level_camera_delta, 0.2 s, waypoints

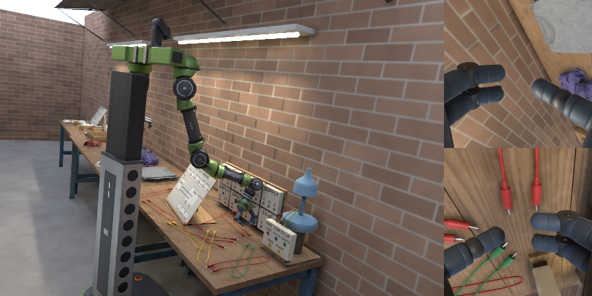R 233 743 1728, 19 98 -11, 89 -12 44, 24, tips 0 -21 129, 12 20 130, -12 20 130. L -504 390 2452, 53 66 53, -82 55 15, 25, tips 0 22 130, 12 -20 130, -12 -20 130. Base. Camera 808, 2 19 98, 99 -13 0

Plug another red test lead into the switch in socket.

R495507501499501503501t500500500i500500500m500500500 L499500500499500501499t500501501i500499500m500500500 B500500500
